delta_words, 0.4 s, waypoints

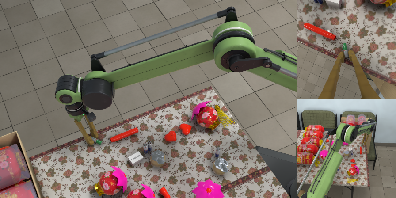R -227 1412 877, 21 97 -12, -49 0 -87, 13. Camera 1430, -1 80 60, 100 1 0

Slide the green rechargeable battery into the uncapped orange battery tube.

R right 4 up 10 near 6 tipnear 1 ccw 11 tipleft 3 close 4
